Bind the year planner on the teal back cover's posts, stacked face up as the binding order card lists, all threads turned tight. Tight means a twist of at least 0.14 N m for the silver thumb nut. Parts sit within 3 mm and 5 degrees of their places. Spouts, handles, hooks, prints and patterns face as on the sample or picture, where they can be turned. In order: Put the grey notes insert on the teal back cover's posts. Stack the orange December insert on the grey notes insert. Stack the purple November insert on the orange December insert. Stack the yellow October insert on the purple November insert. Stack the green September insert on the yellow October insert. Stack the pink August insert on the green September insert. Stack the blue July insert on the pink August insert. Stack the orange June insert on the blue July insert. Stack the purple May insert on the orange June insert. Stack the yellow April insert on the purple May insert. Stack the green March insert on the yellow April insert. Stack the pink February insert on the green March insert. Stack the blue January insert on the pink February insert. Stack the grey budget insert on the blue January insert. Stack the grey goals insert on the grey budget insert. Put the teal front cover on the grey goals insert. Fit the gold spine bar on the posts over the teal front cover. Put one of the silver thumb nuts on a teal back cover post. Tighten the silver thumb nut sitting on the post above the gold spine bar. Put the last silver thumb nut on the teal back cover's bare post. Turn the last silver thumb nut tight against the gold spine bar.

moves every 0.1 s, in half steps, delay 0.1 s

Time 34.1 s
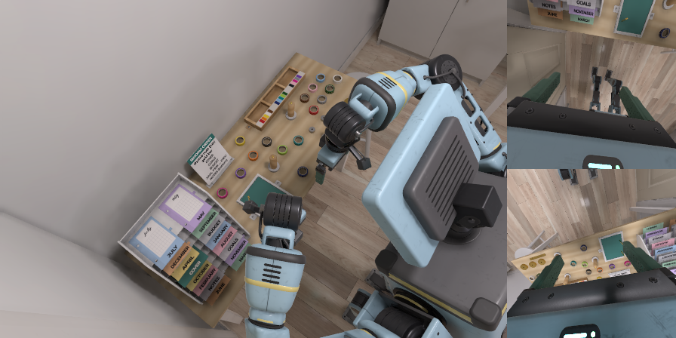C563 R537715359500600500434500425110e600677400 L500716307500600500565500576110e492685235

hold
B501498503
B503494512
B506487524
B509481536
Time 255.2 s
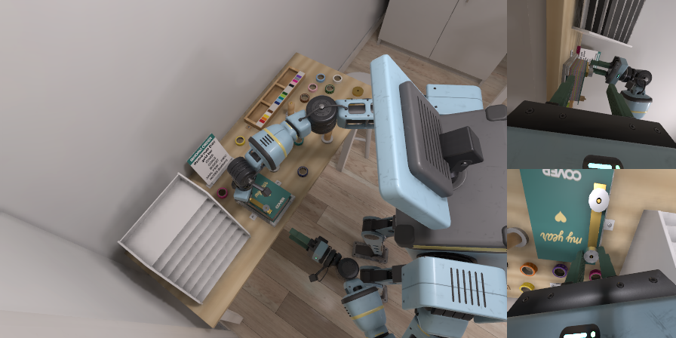C563 R470788367500600500471500404025e534723408 L507791333419500559500400499059e580786229

R500504500502590501500
R500504500500608500500
R500504500499610502500
R500504500499610502500
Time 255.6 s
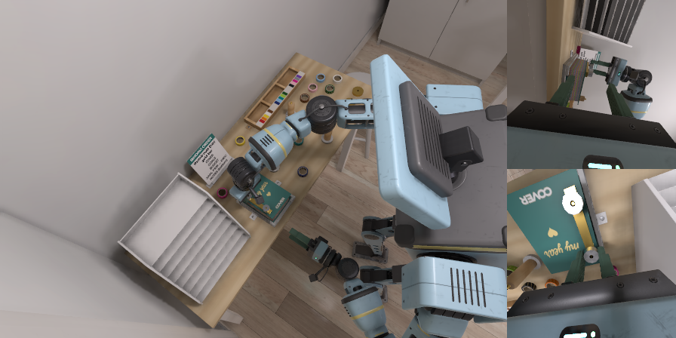C563 R470788367500600500428500431025e534723408 L507791333419500559500400499059e580786229

R500504500500610500500e498494496
R500504500500610500500
R500504500499610502500
R500504500500610503500
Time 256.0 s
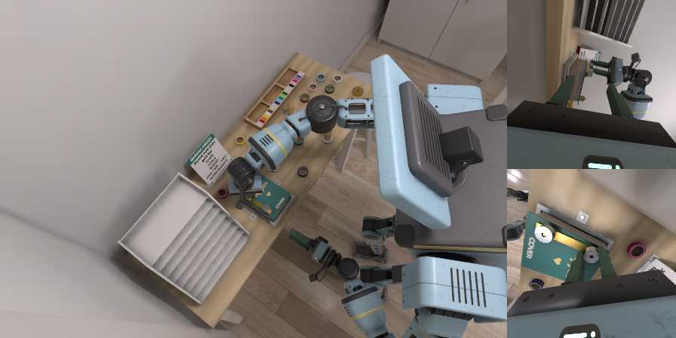C563 R470788367500600500400500505025e534723408 L507791333419500559500400499059e580786229

R500504500500610503500
R500504500499610502500
R498504499500612500500
R498504499500612500500
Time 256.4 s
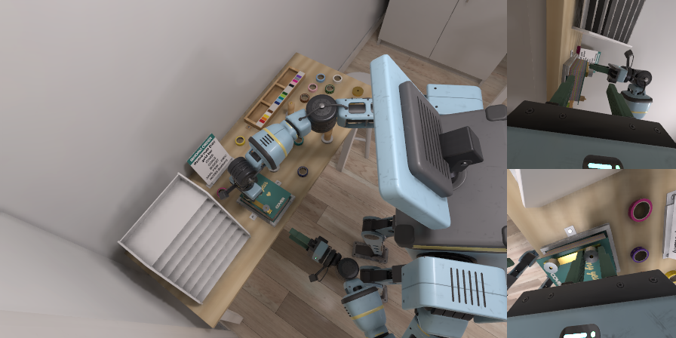C563 R470788367500600500434500575025e534722409 L507791333419500559500400499059e580786229

R498504499500610503500
R500504500500610503500
R500504500500610500500
R500504500500610500500
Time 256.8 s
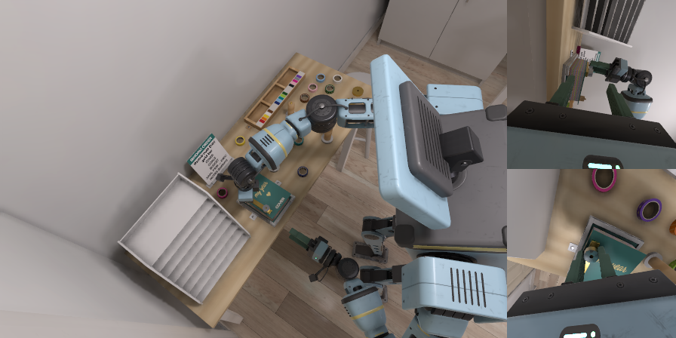C563 R470789367500600500510500600025e534722409 L507791333419500559500400499059e580786229

R499504502500610500500
R499504502500610500500e500494497
R499504502499612502500
R499504502499612502500
